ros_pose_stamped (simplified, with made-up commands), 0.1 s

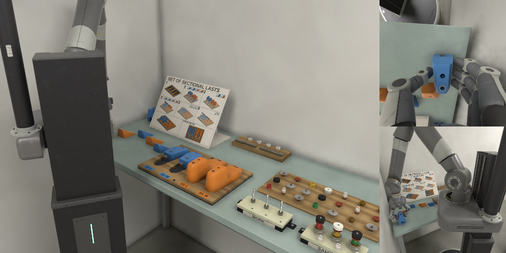R 461 -103 55, 0 0 -100, 86 51 0, 44, tips 0 -34 175, 30 33 178, 0 33 178, -30 32 178. Base. Camera -1132 -25 709, 88 -29 -38, -32 -95 1
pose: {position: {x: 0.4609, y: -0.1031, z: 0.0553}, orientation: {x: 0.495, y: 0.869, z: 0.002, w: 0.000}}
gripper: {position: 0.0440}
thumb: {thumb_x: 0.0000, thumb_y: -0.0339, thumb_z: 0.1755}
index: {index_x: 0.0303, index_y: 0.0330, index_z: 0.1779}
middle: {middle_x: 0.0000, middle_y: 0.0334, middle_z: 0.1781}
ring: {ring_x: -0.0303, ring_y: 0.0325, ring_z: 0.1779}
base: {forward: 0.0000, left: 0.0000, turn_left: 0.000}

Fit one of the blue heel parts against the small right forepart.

pose: {position: {x: 0.4611, y: -0.1031, z: 0.0554}, orientation: {x: 0.495, y: 0.869, z: 0.002, w: 0.000}}
gripper: {position: 0.0260}
thumb: {thumb_x: 0.0000, thumb_y: -0.0221, thumb_z: 0.1719}
index: {index_x: 0.0303, index_y: 0.0260, index_z: 0.1769}
middle: {middle_x: 0.0000, middle_y: 0.0278, middle_z: 0.1762}
ring: {ring_x: -0.0303, ring_y: 0.0258, ring_z: 0.1761}
